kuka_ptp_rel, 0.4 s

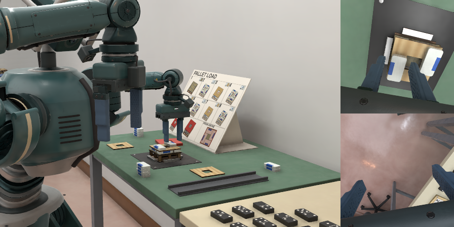R joints 146 50 -114 111 -51 99 -124, 353 -221 272, 0 0 -100, 0 100 0, 110. L joints 92 134 -85 127 -87 96 -47, 143 520 72, 0 0 -100, -65 -76 0, 40. Torso joints 297. Base. Camera 775 -974 456, -39 90 -18, 92 39 0

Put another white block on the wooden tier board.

R: PTP_REL {A1 0.35, A2 0.16, A3 -0.90, A4 0.59, A5 -0.11, A6 -0.75, A7 -0.13}
L: PTP_REL {A1 1.19, A2 -16.45, A3 -1.55, A4 -7.43, A5 -1.09, A6 0.19, A7 10.55}
SET_torso({t1 3.7})
